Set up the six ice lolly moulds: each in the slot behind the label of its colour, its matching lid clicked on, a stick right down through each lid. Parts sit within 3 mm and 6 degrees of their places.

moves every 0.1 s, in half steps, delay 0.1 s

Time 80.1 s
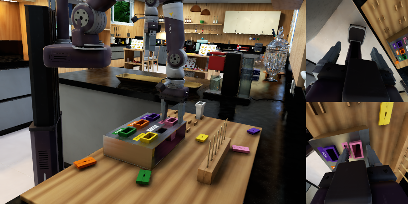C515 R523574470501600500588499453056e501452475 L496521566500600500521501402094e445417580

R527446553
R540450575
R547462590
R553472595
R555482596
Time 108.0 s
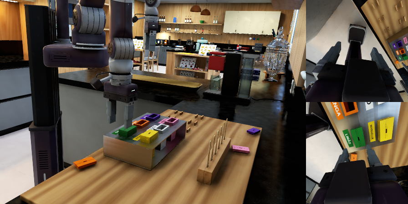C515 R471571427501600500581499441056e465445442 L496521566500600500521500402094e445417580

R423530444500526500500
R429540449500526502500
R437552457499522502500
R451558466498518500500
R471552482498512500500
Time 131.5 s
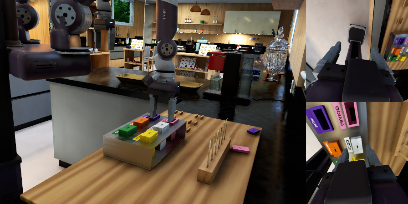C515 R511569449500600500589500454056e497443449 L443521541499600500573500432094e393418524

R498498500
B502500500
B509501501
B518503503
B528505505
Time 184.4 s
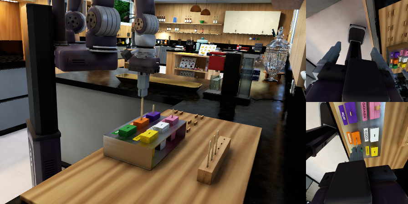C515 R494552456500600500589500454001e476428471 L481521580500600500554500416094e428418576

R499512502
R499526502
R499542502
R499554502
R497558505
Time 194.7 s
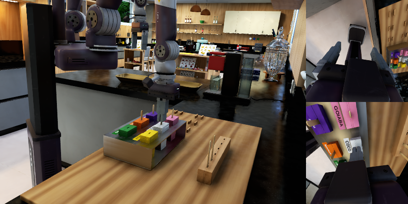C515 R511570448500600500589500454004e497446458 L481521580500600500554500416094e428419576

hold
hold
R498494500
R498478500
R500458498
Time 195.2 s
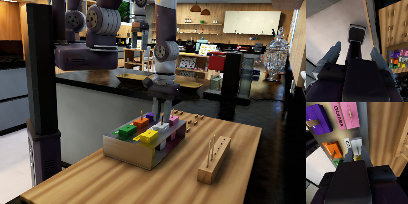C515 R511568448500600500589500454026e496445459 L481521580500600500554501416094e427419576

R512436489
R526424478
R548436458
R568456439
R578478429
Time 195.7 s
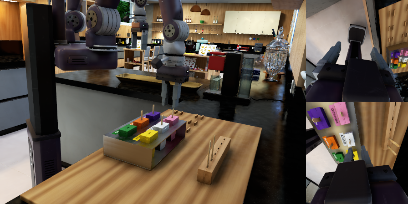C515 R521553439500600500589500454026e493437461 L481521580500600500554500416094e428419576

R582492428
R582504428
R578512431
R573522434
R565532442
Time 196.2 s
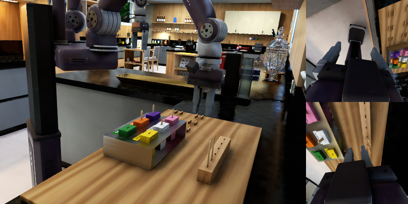C515 R543555420499600501589501454026e503451452 L481521580500600500554500416094e427419576

R541538464
R515538486
R501522498
hold
hold
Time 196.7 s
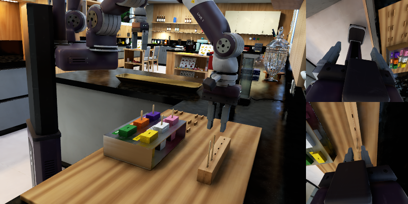C515 R549562416500600500589500454026e507460448 L481521580500600500554500416094e427419576

hold
hold
R495510497
R495520495
R495532497
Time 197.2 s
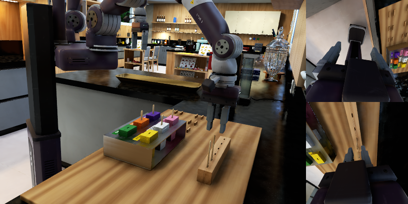C515 R549565415500600500589500454026e507462448 L481521580500600500554501416094e427419576

R496538499
R496534501
R497522503
R499510502
hold
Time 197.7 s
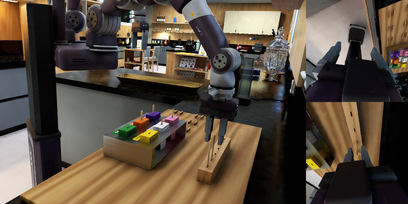C515 R548573415500600500589500454026e509468446 L481521580500600500554500416094e427419576

hold
hold
hold
R496498501500500500474
hold
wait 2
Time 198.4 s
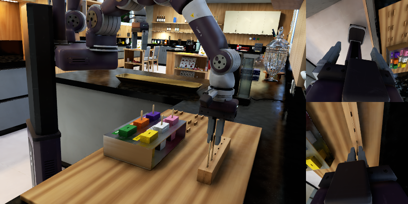C515 R548573415500600500589500454001e509468446 L481521580500600500554501416094e427419576

R499494502
R499478502
R496456501
R496426501
R492406502
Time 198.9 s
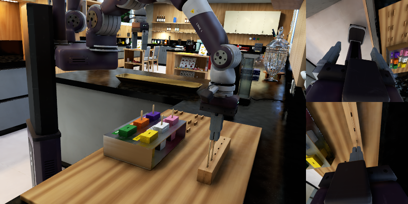C515 R548566415500600500589500454001e507461448 L481521580499600500554501416094e427419576

R468408512
R438422523
R415444530
R401458535
R396470537
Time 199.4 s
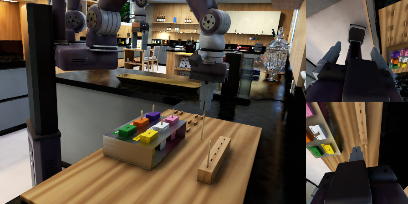C515 R534547420501600499589499454001e494440454 L481521580499600500554501416094e427419576

R394476537
R394482539
R394484539
R392488539
R392494539
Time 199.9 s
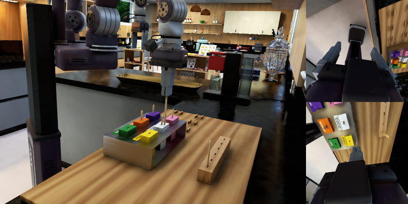C515 R507541429501600499589499454001e477427461 L481521580499600500554501416094e428419576

R398502538
R406510536
R434518526
R464524514
R487522505
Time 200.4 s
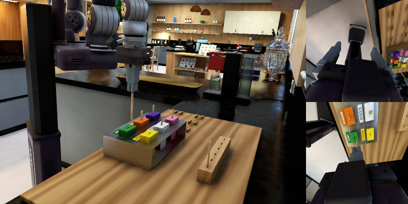C515 R484544437501600500589499454001e468425463 L481521580500600500554500416094e428419576

R496514501
R498506500
R497504503
hold
hold
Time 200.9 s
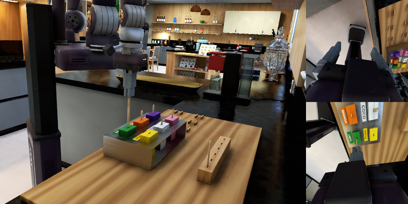C515 R483548437500600500589500454001e469427461 L481521580500600500554500416094e427419576

hold
hold
R500502498
R499506496
R498508499
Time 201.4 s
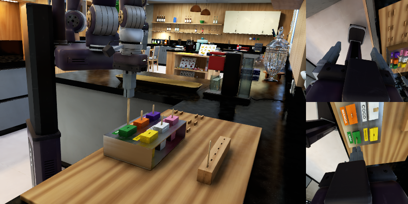C515 R483549436500600500589500454001e470427460 L481521580500600500554500416094e428419576

R498508500
R499512502
R499514502
R499508502
hold
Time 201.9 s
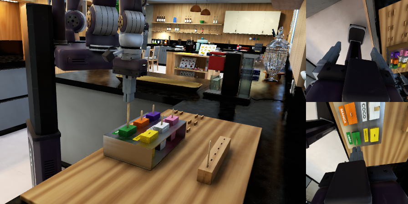C515 R483552436500600500589500454001e471430458 L481521580500600500554501416094e428419576

hold
R497512503
R499528502
R499542502500502500500
R499552504e520540461
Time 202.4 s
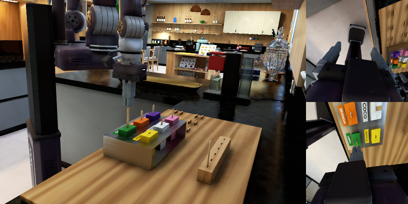C515 R483558436499600500588501453001e473434454 L481521580500600500554500416094e428419576

R497558505e523546458
R497556505e519548465
R497542505e510540481 Le496502499
R497528505e503528493 Le500498500
R499514502
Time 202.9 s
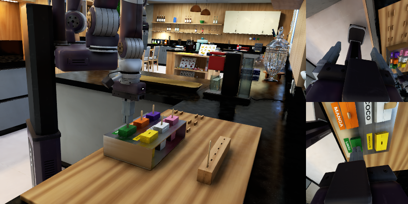C515 R483571437500600500588500453001e477445447 L481520580500600500554500416094e427419576

hold
R499504502
hold
R499504502500500500525
hold
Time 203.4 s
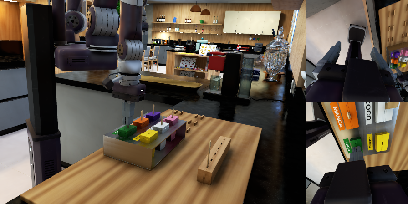C515 R483571437500600500588500453010e477445447 L481521580500600500554500416094e428419576

hold
hold
R499494502
R499478502e501480496 Le500500502
R498460500e501462496 Le500502500
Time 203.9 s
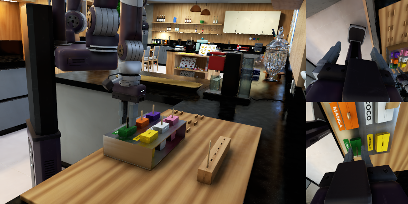C515 R483568437500600500588500453026e477444447 L481521580500600500554500416094e427419576

R503438497e497442507 Le500504500
R515426492
R544440477
R573464460
R589480451
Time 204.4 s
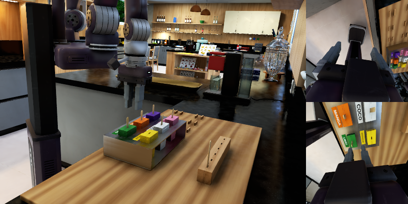C515 R492555432500600499588500453026e479432452 L481521580500600500554500416094e427419576

R593490448
R593494448
R591496450
R591498450
R591502450500498498500
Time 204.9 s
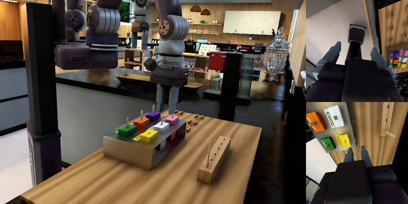C515 R517554418499600500588501453026e491440449 L481521580500600500554500416094e427419576

R591506450
R589510451
R584518454
R574526458
R546532475
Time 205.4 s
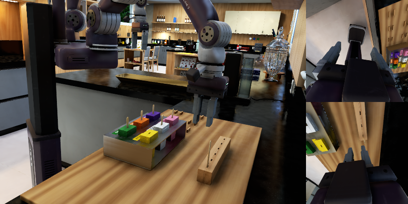C515 R542559405499600501589502454026e502457443 L481521580500600500554500416094e427419576

R516532490
R500520498
hold
hold
hold
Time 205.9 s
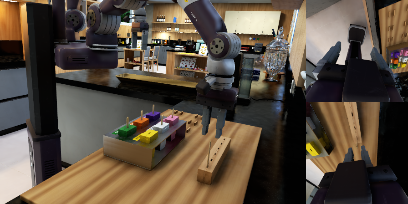C515 R543563405500600500589500454026e504462442 L481521580500600500554500416094e427419576

hold
R500508502
R499520502
R499532502
R498536500
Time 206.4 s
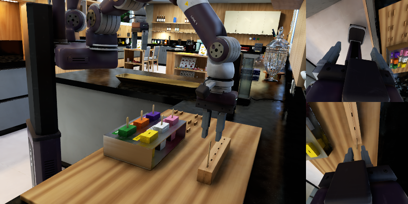C515 R543567405499600500589501454026e505465441 L481521580500600500554500416094e427419576

R498532500
R496522501
R497510503
hold
hold
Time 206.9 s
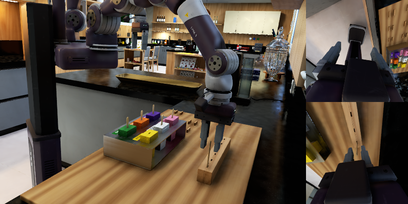C515 R543573405500600500589500454026e506469440 L481521580500600500554500416094e427419576

hold
R498498500500500500474
hold
hold
hold
R496494501
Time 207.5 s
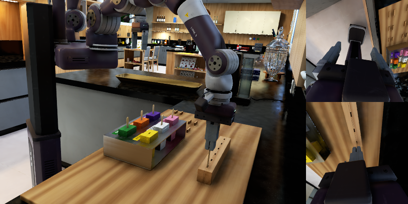C515 R543573405500600500589500454001e506469440 L481521580500600500554501416094e427419576

R496480501
R498460500
R498434500
R495414503
R478408513
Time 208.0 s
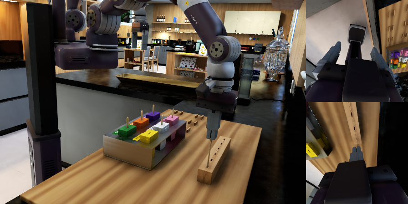C515 R543560405500600500589500454001e503460443 L481521580500600500554501416094e427419576

R460412522500500500500
R440426532
R424442542
R414458547
R411472549
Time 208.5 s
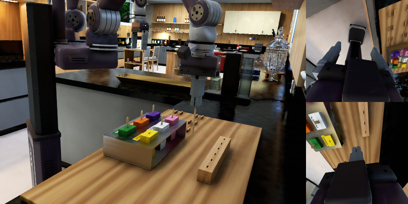C515 R527542413501600499589499453001e491438451 L481521580499600500554501416094e427419576

R409484552
R407492552
R413504549
R422514543
R447522529
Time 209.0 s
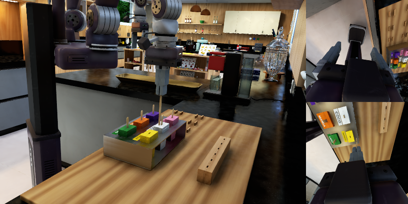C515 R503543426501600499589499454001e479428457 L481521580500600500554501416094e427419576

R473526517
R489522507
R497512503
R499506502
R497504503
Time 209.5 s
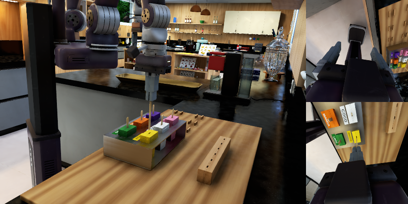C515 R501547427500600500589500454001e480430455 L481521580500600500554501416094e427419576

R497502503
hold
hold
hold
R500502502
R501504504
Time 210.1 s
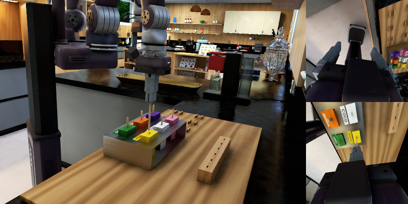C515 R501548427500600500589500454001e480430455 L481521580500600500554500416094e427419576

R500506502
R499506502
R499510502
R499514502
R498510500
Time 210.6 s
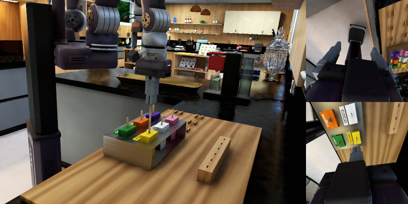C515 R501551427500600500589500454001e481432453 L481521580500600500554500416094e427419576

hold
hold
hold
R499510502
R499526502
